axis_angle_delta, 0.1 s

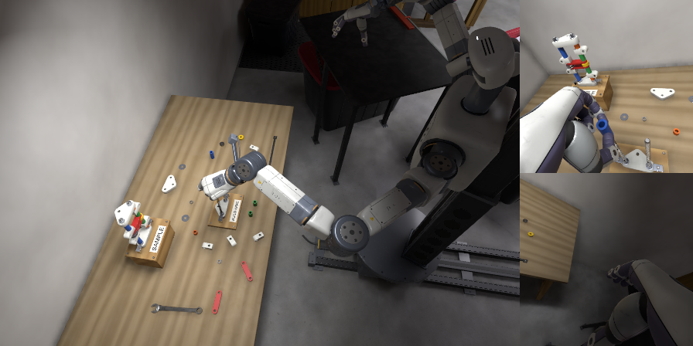R 507 -133 415, 0 0 -100, 100 0 0, 96, tips 15 -12 123, 21 106 124, 4 106 125, -13 107 122, -28 104 102. L 653 550 218, 30 -17 -94, -61 -79 -5, 5, tips 18 -32 107, 18 -59 108, 6 -45 63, -10 -42 56, -22 -41 51. Base. Camera 184 936 1157, 33 -45 -83, -85 -53 -4

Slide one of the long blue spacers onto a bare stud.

left position: 0.0 0.0 -0.4; gripper: 0.0; thumb: 0.0 -0.3 -0.2; index: 0.1 0.5 -0.3; middle: 0.0 0.0 0.0; ring: 0.0 0.0 0.0; little: 0.0 0.0 0.0
base: 0.0 0.0 0.0
